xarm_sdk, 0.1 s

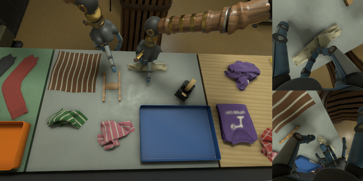R 383 -208 141, 0 25 -97, -17 96 24, 31, tips 0 -25 179, 146 0 157, 0 25 179, -146 0 158. L 396 -10 44, 0 1 -100, 9 -100 -1, 0, tips 0 11 178, 125 0 173, -1 -9 178, -125 0 173. Base. Camera 890 -125 800, -37 7 -93, 1 100 7
right.set_servo_cartesian([383.2, -207.9, 141.5, 166.0, 2.5, -170.4])
right.set_gripper_position(133)
right.move_thumb(0.0, -25.1, 179.0)
right.move_index(145.7, 0.2, 157.5)
right.move_middle(0.2, 25.1, 178.9)
right.move_ring(-146.0, -0.2, 157.6)
left.set_servo_cartesian([396.4, -10.4, 43.7, -179.7, 0.1, 5.0])
left.set_gripper_position(0)
left.move_thumb(0.0, 10.7, 177.7)
left.move_index(124.8, 0.0, 172.8)
left.move_middle(-0.7, -9.0, 177.9)
left.move_ring(-124.8, -0.1, 172.7)
base.move(0.0, 0.0, 0.0)

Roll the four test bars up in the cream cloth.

right.set_servo_cartesian([383.2, -207.8, 141.5, 166.0, 2.5, -170.4])
right.set_gripper_position(135)
right.move_thumb(0.0, -25.4, 179.3)
right.move_index(145.7, 0.2, 157.3)
right.move_middle(0.0, 25.7, 179.1)
right.move_ring(-145.0, -0.3, 158.2)
left.set_servo_cartesian([396.3, -10.4, 43.6, -179.7, 0.1, 5.0])
left.set_gripper_position(153)
left.move_thumb(0.0, 27.8, 179.4)
left.move_index(140.4, 0.0, 162.2)
left.move_middle(0.0, -28.5, 179.0)
left.move_ring(-140.7, -0.1, 161.1)
base.move(0.1, 0.0, 0.0)
